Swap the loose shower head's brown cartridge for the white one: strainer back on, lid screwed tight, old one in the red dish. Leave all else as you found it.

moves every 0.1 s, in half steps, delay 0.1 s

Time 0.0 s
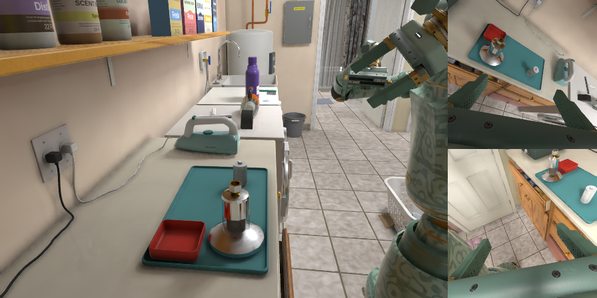C523 R608556479465559427409496541110e627568577 L566527395429563531506462592110e662518342

hold
B501501501
B503504502
L500500500 B506508505
R499500498 B510512507
B513515509
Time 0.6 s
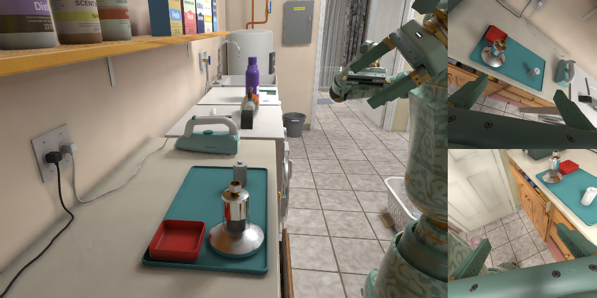C523 R605556476466558426408496539110e622568574 L564527391428563530505462592110e661518340

B516519511
B518522514
B520525516
B522528517
B525531518
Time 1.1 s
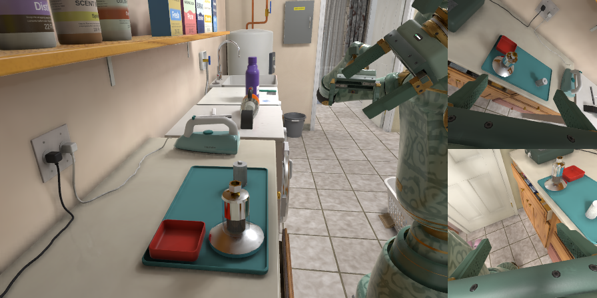C523 R591556462470558425406496534110e603568560 L554527375427563526500462592110e654518329

B526533520
L499500498 B527534521
B528535521
B529536521
B529536522
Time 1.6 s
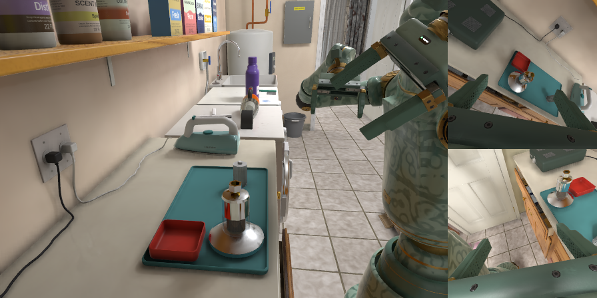C523 R571556439476558423404496527110e575568538 L542527350425563520492462592110e645518312

B529535522
B528535521
B527535521
B527533520
B525531519
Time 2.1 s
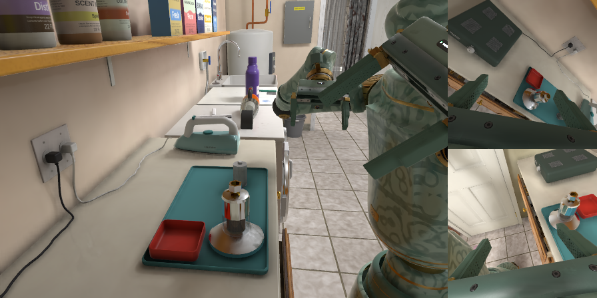C523 R553556414482559421402496519110e549568514 L531527323424563514485462591110e637518294

B523529517
B521526516
B519523514
B517520512
B514517510
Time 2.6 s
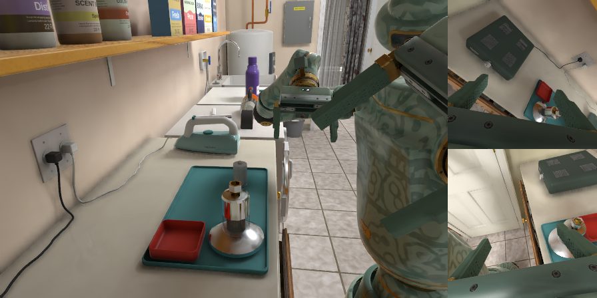C523 R541556396487559420401496513110e531568495 L525527304423563509479462590110e632518281

B511513508
B507509506
B504505504
hold
hold
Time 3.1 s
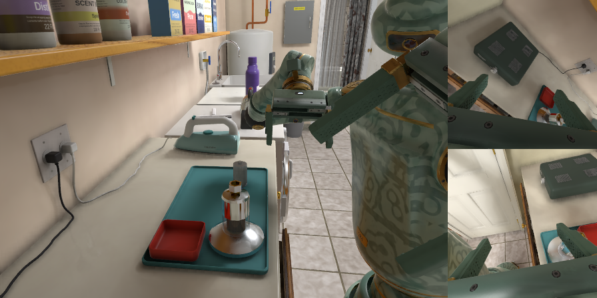C523 R538556390489559420401496511110e526568489 L523527297423563508478462590110e631518277

R492504498504506493471 L490512512498510499478
R479510492509514482500 L477528521495522496500
R470516487514520473500 L464546531491534495500
R467520486518526468500 L458558544489544495500
R466522488521532464500 L458564552490548497500
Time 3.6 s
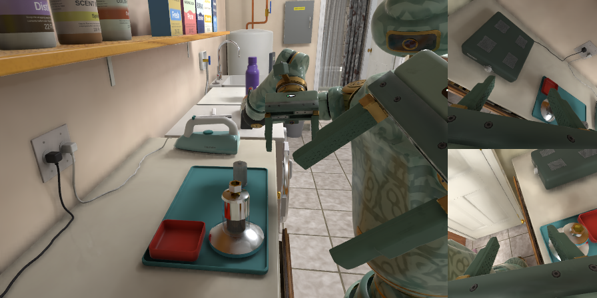C523 R532559388490568428404513526081e524564485 L516536305429567522499468595088e621521271

R467520491521534464500 L459568555492550500500
R469520493522534467500 L462570558495550503500
R468520495523536471500 L468568561496548505500
R472518496520536475500 L476564560498544506500
R476516497519532478500 L481558557500540506500
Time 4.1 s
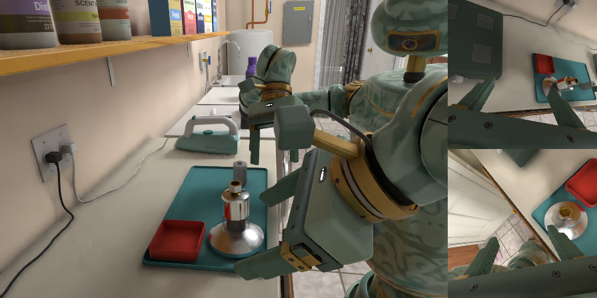C523 R523565386492584447426531560081e521556477 L506555321444567548543474586088e600536263

R475516501519534478500 L485558560504540509500e423630492
R473516500521538477500 L487562567505542512500e426636505
R472516502523542479500 L489564574506542514500
R474514505522544481500 L496562580510542515500
R475510507521544483500 L502560580513540518500
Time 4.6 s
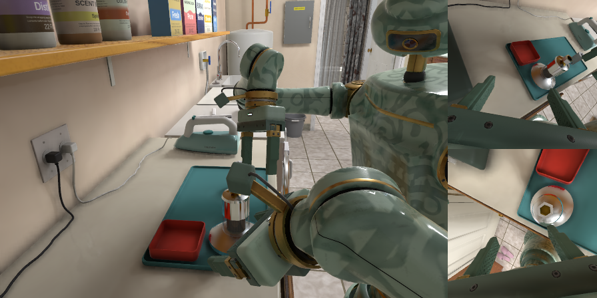C523 R515570386495595468461528588081e519549469 L503573340460558571576478561088e582567265

R474508509521544483500 L504558580515536521500
R476506510521544485500e500478473 L510554582517534521500
R478502512522546490500e500478471 L515548585520532525500
R480500511521546492500 L517542584523526528500
R478498512519546493500 L518538582525522528500
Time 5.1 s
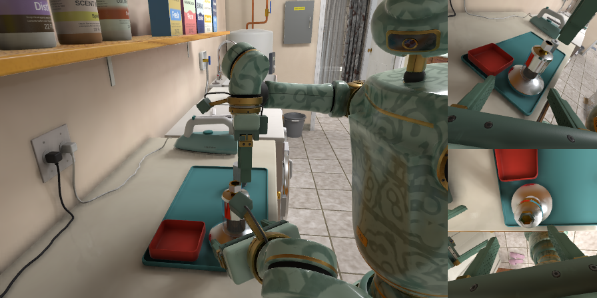C523 R508571389498599490506510599081e519542462 L505587363475536590595490530088e577589275

R480498511516540494500 L519532572522518523500
R485498508511530497500 L514520552516510517500
R492496506507518498500 L510510530509506511500
L505502512
hold
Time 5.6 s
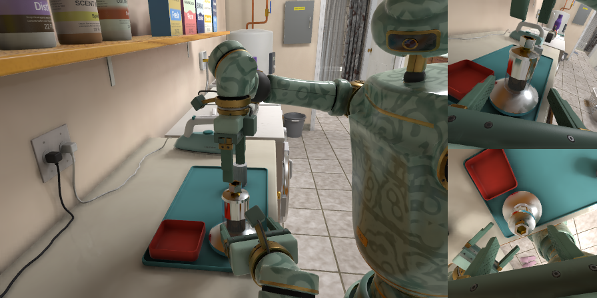C523 R504571391500600500531500595081e520538459 L508593375480521596598500520088e577600283

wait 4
R502500499 L502498499
hold
R502498501
hold
hold
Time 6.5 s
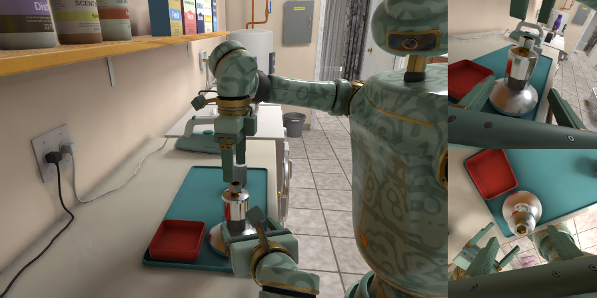C523 R504571391500600500530500595081e520538459 L508592375480521596598500520088e577600283

R500498500502512501500 L499506512500494500500
R500498500502528501500e502492501 L495514524500486500500
R502500501500560500500 L492522535500478500500
R502500501500592500500e499502502 L487526544498472499500
R502500501500606500500e500496500 L487524544500474500500
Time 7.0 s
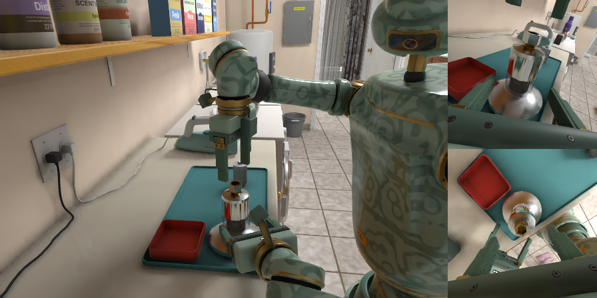C523 R504571391500600500569500573081e520538458 L506597382466521592594500535088e578604287

R502498501500608500500 L487518538500480500500
R502498501500608500500e500502500 L489516538
R500500500501608498500e501494498 L487514538
R500500500500608500500 L486512533
R502500501500608500500 L490510526
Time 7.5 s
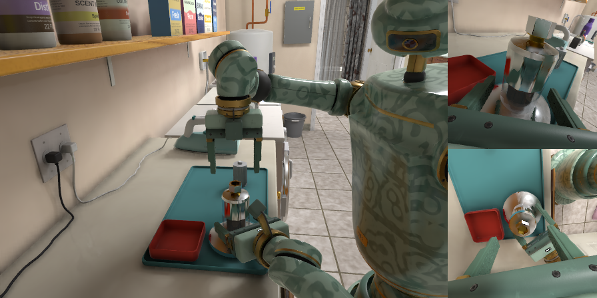C523 R504571391500600500597500478081e520538458 L502602393458521588590500543088e575611296

R502498501500608500500 L496504515
R502498501500602500500
R502500499500572500500
R500500500500540500500
hold
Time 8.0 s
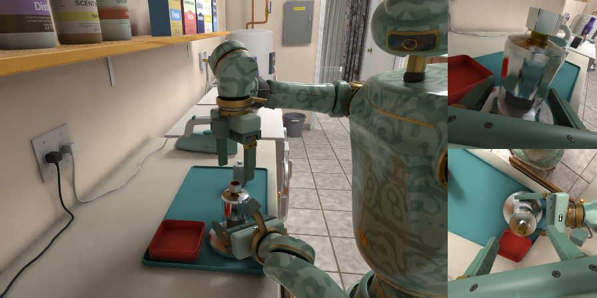C523 R504571391500600500554500416081e519542457 L502602395458521588590500543088e574612298

hold
R502500501500500500500
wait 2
R502514501500496500500 L500500500499500502468
R502532499500492500500
R501552498500488500500
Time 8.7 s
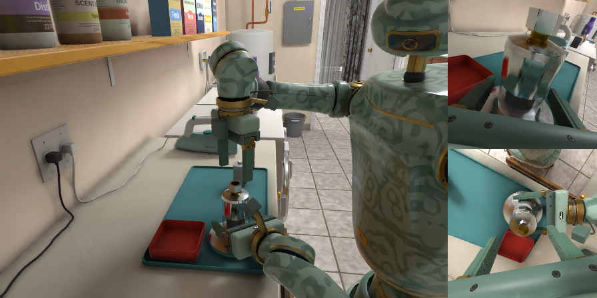C523 R505573391500600500555500416081e519545457 L502603395458521588590500543067e574612298

R501566498500484500500e499556504 L502498501
R500568500500484500500
R502560501500486500500 L502498501500500500494
R502544501500490500500 L502500501
R502530501500492500500
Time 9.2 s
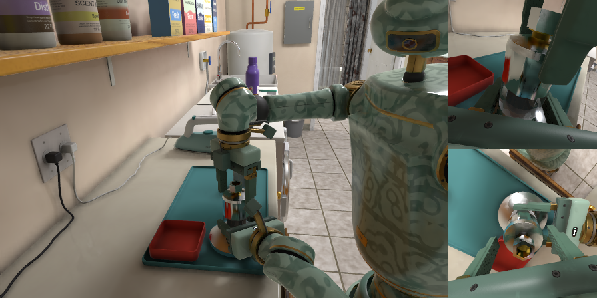C523 R504590391500600500565500424081e519557458 L502603395458521588590500543060e574612298

R502516501
hold
hold
hold
hold
R500498500500500500474
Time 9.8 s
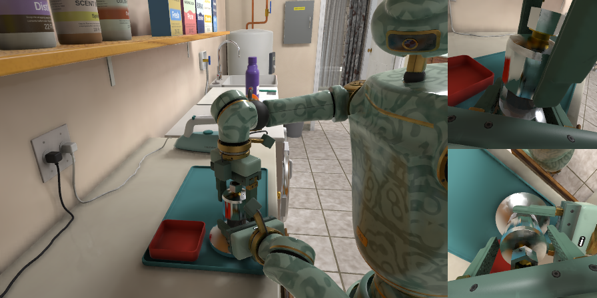C523 R505593391500600500567500426081e519559459 L502603395458521588590500543060e574612298

hold
hold
hold
R499498502500496500500
R499498502500474500500
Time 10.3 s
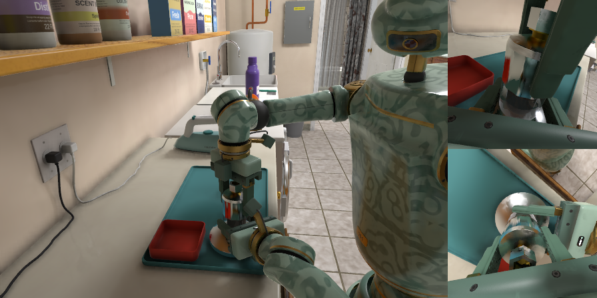C523 R505593390501600500568500427061e519559458 L502603395457521588590500544060e575612298

R499498502499448502490
R499498502499420502500
R499498502499398502500
R498498501499390502500
R498498499499390502500
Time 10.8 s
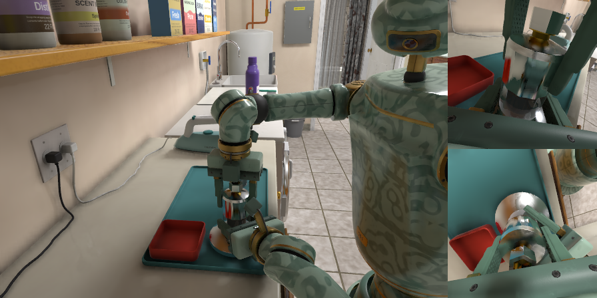C523 R505593391500600500600500495061e519553460 L501603395457521588590501543060e574612298

R500498500499390502500
R500498500499390502500
R498498499498390501500e500480506
R498498501498390499500
R498498499498392501500
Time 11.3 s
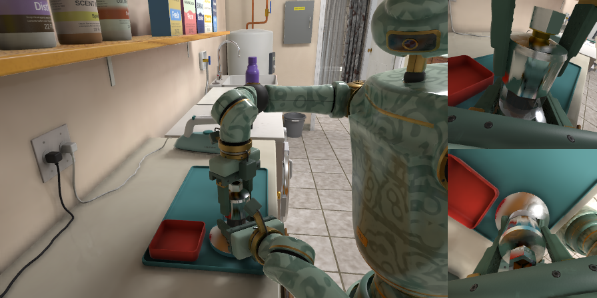C523 R505593391500600501554499584061e519546461 L501603395458521588590500543060e574612298

R498498499499392502500
R498498499499390502500
R498496499498390501500 L502502501500500500500
R498496499498390501500e501486502
R498496499500392500500
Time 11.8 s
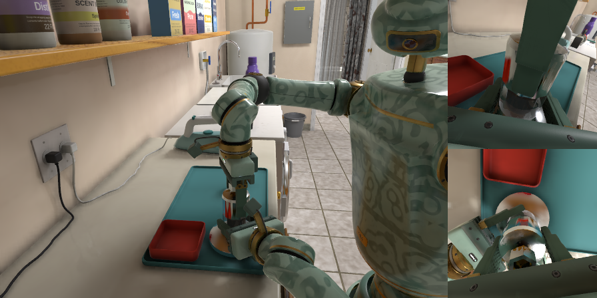C523 R505593391500600501455499589061e519540462 L501603395458521588590500543060e574612298

R498496499498390499500
R498496499498392501500
R499496498499390502500
R499496498499390502500
R499496498498390501500
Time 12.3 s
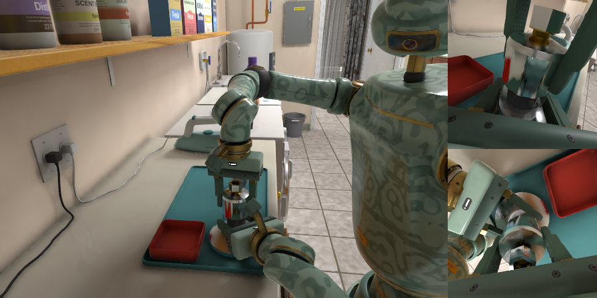C523 R505593391500600500400500506061e520534461 L501603395457521588590500543060e575612298

R499496498499390502500
R499496498499390502500
R499496498498390501500
R499496498499392502500e502494501
R499496498499392502500
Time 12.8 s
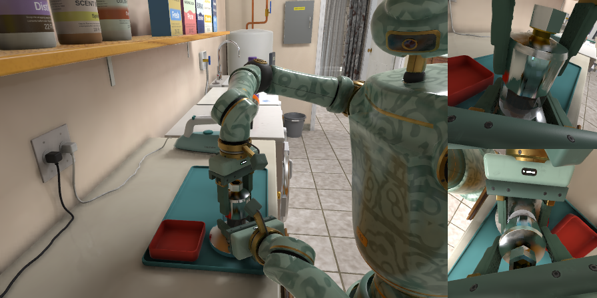C523 R505593391500600501444501417061e521531461 L501603395457521588590501543060e575612298

R499496498498390501500
R499496498499390502500
R499496498499390502500
R499496498498394501500
R499496498498412501500
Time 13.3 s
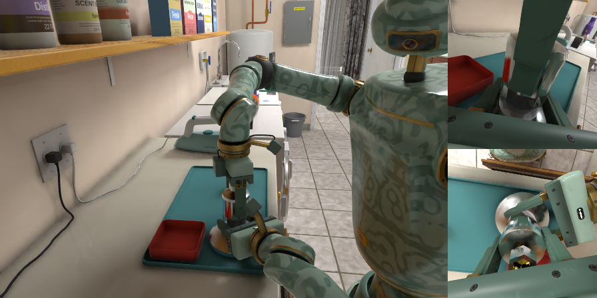C523 R505593391501600501542500409061e522528460 L501603395457521588590501543060e575612298

R499496498498432501500
R498496499498462501500
hold
hold
R500500500500500500500
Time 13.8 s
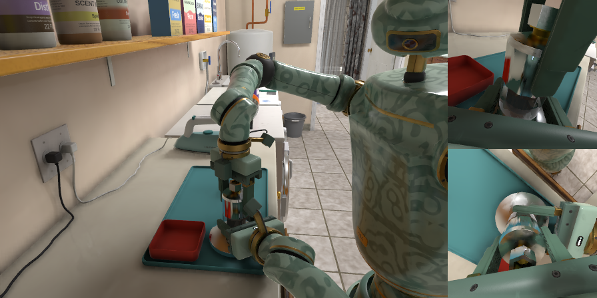C523 R505593391501600501569500427061e522527460 L501603395457521588590500543060e574612298

hold
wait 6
R500498500500500500512
R500498500499502502500
R499496498498508501500
R501496498498526499500
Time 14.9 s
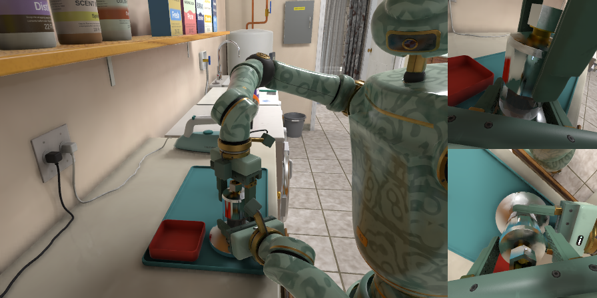C523 R504593391500600500567500426073e522527460 L501603395457521588590501543060e575612298

R500498500500548500500
R502500501500576500500
R502500501498598499500
R502500501498606499500
R500498500501608498500
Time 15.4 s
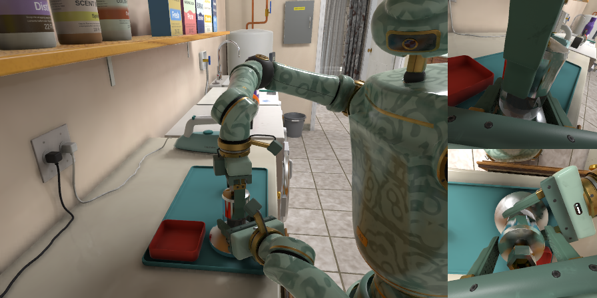C523 R505593391500600500497500400073e522529461 L501603395457521588590501543060e575612298

R500498500501608498500
R502500501500608500500
R502500501500608500500
R500500500498608499500e495518503
R500500500498608499500
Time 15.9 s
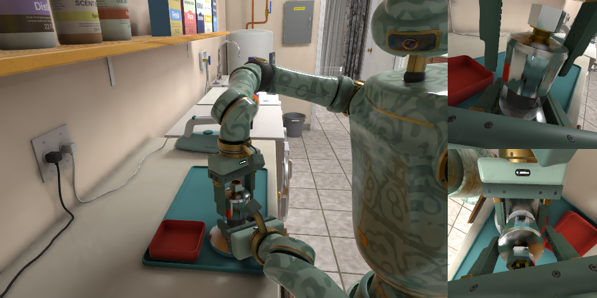C523 R504593390500600500412500452073e521532461 L501603395457521588590501543060e575612298

R501498502501608498500
R502498501501608498500
R502500501500608500500
R500500500500608500500
R500500500500608500500e496522501
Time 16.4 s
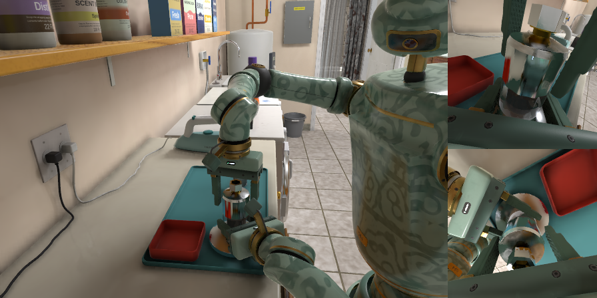C523 R504593391500600500414500552073e520535461 L501603395457521588590501543060e575612298

R502500501500608500500
R502500501500610500500
R502498501501608498500
R502500501501608498500
R500500500500608500500
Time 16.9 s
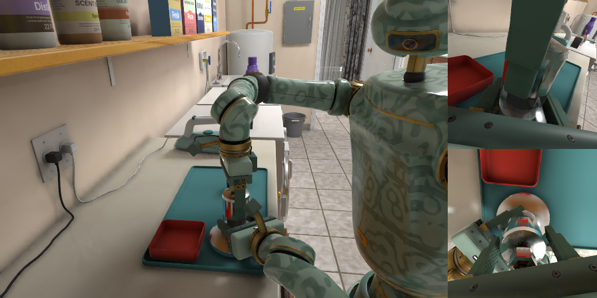C523 R504593391500600500501500600073e519540462 L501603395457521588590501543060e575612298

R500500500500608500500
R502500501500608500500e498528499
R502500501500608500500
R502500501501608498500
R500500500501608498500
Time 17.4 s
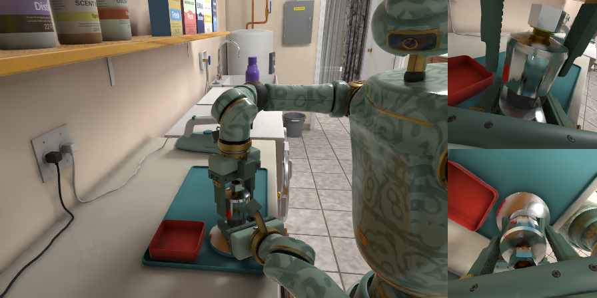C523 R504593391500600500587500549073e519547461 L502603395457521588590501543060e575612298

R500500500500608500500
R502498501500608500500
R502500501501608498500
R502500501501604498500e500530492
R502500501500584500500
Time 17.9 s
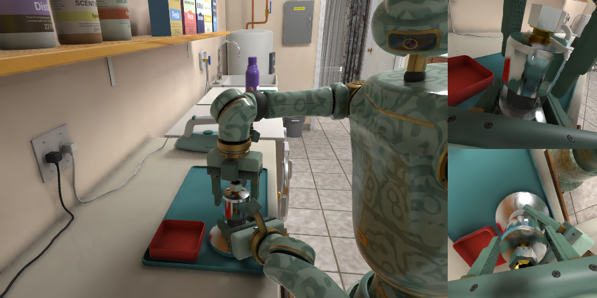C523 R504593391500600500587499450073e519554460 L502603395457521588590501543060e575612298

R502500501500562500500
R500498500502532501500
R500500500502510501500
hold
hold
